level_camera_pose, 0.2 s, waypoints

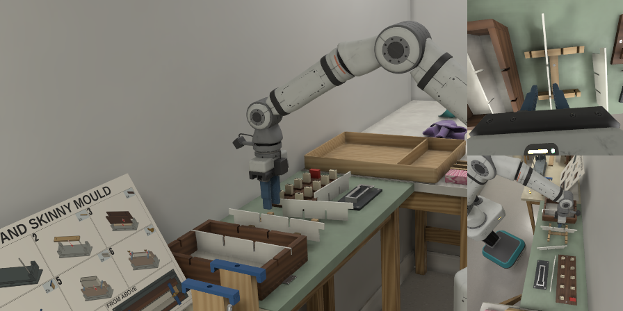R 48 563 1533, 1 100 -1, 56 0 83, 30. Camera 662, -2 27 96, 100 8 0
R512641633501600499556500583030

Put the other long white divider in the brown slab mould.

R513642635501600500556500583030
